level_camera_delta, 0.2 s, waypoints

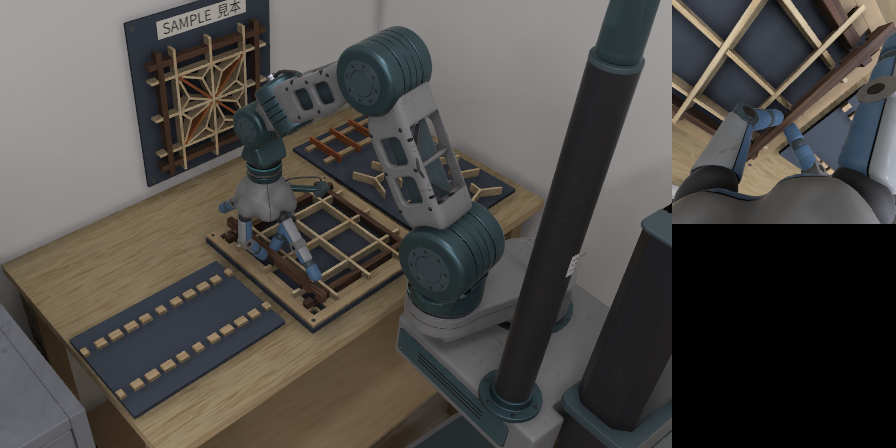R -83 904 1007, 2 100 -4, -73 -1 -68, 7, tips 0 -14 157, 129 0 133, 0 12 158, -129 0 133. Base. Camera 1759, 3 64 77, 100 -5 0

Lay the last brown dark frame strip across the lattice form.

R498510500500499500493t500505498i500500501m500491495r500500501 B500500500
